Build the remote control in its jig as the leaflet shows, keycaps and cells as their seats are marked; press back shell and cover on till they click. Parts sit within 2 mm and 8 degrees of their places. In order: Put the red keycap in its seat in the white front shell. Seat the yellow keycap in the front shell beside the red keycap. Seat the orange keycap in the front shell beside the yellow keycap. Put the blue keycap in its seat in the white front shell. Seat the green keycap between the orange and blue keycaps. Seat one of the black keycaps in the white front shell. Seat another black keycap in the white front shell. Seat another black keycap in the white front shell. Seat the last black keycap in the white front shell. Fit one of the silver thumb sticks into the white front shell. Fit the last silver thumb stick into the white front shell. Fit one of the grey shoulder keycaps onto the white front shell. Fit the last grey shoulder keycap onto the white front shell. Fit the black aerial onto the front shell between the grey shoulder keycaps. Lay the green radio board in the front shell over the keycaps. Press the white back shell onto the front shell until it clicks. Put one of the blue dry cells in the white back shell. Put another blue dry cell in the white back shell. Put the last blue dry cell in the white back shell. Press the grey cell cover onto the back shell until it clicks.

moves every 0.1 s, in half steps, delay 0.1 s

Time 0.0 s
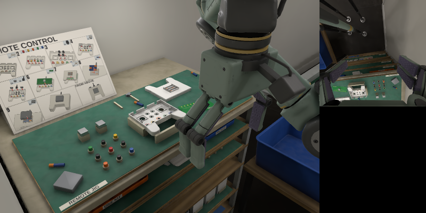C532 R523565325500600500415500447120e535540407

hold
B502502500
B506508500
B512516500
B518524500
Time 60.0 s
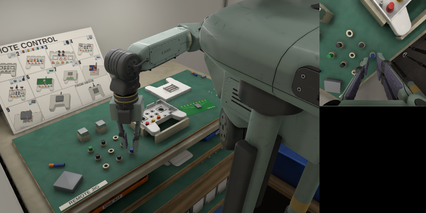C532 R476622394500600500600500493020e541563457

R498518499
R500516500
R500512500
R500508500500500500489
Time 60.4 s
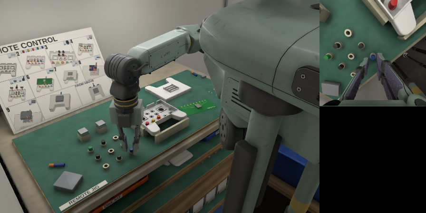C532 R475625394500600500600500493020e540564458

R500504500
hold
hold
R500498500
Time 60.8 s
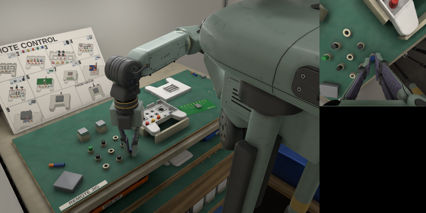C532 R475627394500600500600500493012e540565458

R500484500
R504468506500504500500
R520458532501516498500e541490498
R537454558500528496500e573494500
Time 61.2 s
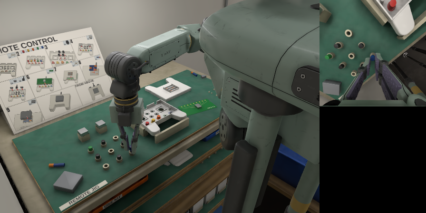C532 R476623395500600500600500491011e541563457

R550454580499538493500e599496497
R559460590497542492500e609500490
R564476597495546491500e612508485
R564492597495548491500e603512481
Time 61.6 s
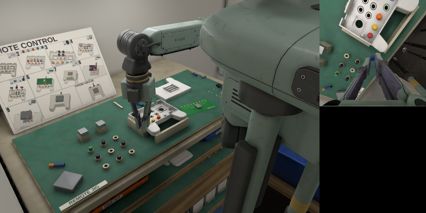C532 R485614410503600499594496467011e561563457

R564502597495548491500e594514476
R560506596497546492500
R553518583497538492500e569490467
R540530564498530495500e551482469
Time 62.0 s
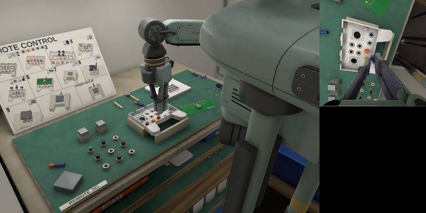C532 R498613431507599493577490437011e582566452

R527530542500520496500
R515522525501512498500
R506512510
R503506504
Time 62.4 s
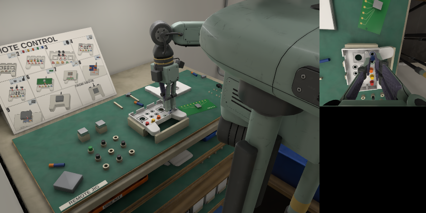C532 R505619441509599490565486426011e589564448

hold
R500500500
hold
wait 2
R500504500498500499500
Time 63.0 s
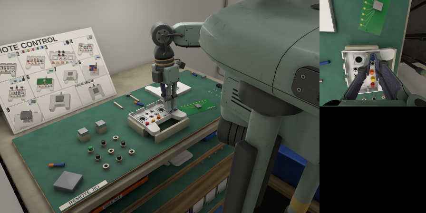C532 R505619441509599490565487425011e590565448

R501508498
R501508498
R501506498
R500506500
